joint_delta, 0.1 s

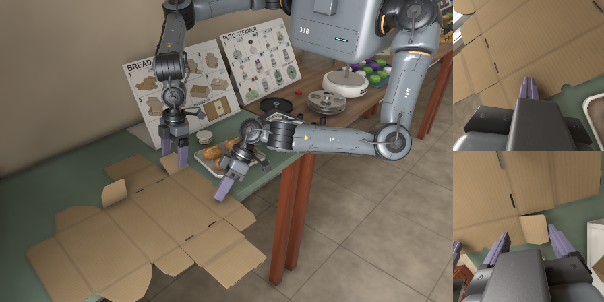R joints 80 32 -99 81 -69 -9 145, 557 -187 848, 11 4 -99, -10 -99 -5, 82. L joints 30 16 -52 91 -25 -70 35, 561 20 820, 57 -8 -81, -58 -74 -34, 0. Torso joints 423. Camera 1133 603 1520, -59 -58 -56, -70 71 1

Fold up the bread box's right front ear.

R509496505516499499518498 L499501496495503506500501
